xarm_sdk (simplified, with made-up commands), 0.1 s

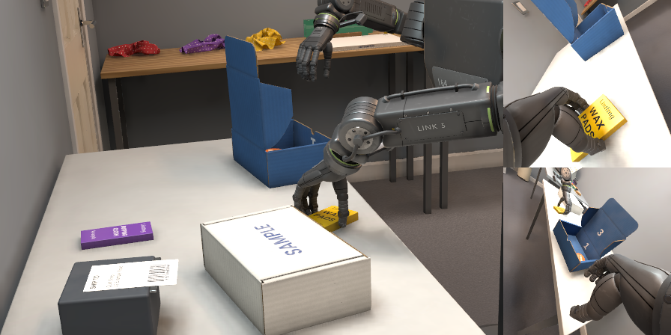R 278 -358 953, 7 5 -100, 82 57 9, 53, tips 12 7 104, 18 72 105, 3 73 105, -10 73 102, -23 72 91. L 516 188 816, 0 0 -100, -38 93 0, 54, tips 13 -5 105, 18 -71 105, 3 -71 105, -10 -71 102, -23 -68 92. Base. Camera 998 1267 1270, -30 -91 -29, -94 33 -7
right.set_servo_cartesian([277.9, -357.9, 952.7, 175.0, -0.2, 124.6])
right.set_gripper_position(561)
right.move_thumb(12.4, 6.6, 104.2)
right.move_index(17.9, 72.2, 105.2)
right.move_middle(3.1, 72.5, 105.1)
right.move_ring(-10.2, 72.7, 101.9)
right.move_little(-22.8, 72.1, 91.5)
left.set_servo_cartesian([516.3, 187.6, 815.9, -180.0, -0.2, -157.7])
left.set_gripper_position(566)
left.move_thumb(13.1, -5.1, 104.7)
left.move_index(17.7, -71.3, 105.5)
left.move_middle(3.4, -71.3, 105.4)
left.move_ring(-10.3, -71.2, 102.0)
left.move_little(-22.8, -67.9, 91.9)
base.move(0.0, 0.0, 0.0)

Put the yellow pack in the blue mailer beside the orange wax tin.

right.set_servo_cartesian([278.0, -357.8, 952.8, 175.0, -0.3, 124.6])
right.move_thumb(12.2, 6.1, 104.2)
right.move_index(18.2, 72.0, 105.2)
right.move_middle(3.1, 72.6, 105.0)
right.move_ring(-10.2, 72.8, 101.9)
right.move_little(-22.8, 72.3, 91.4)
left.set_servo_cartesian([516.3, 187.7, 828.3, -180.0, -0.2, -157.7])
left.set_gripper_position(411)
left.move_thumb(12.9, -13.7, 104.7)
left.move_index(17.6, -66.5, 105.4)
left.move_middle(3.4, -69.0, 105.0)
left.move_ring(-9.9, -69.5, 102.0)
left.move_little(-22.9, -67.7, 92.0)
base.move(-0.3, -0.1, 0.0)
